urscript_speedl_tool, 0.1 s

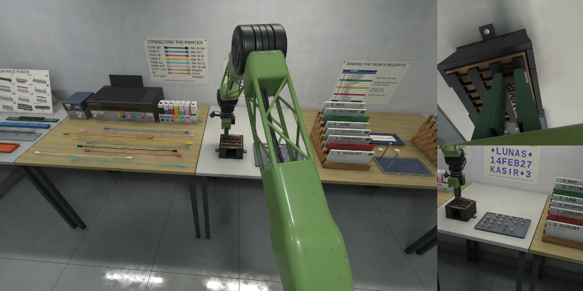R 43 710 923, 1 100 0, 8 0 100, 13. Base. Camera 794, 0 64 77, 100 0 0

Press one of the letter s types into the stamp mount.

speedl(in_tool([0.000, 0.000, 0.000, 0.00, 0.00, 0.00]), a=5)
rq_move(255)
set_base([0.000, 0.000, 0.00])
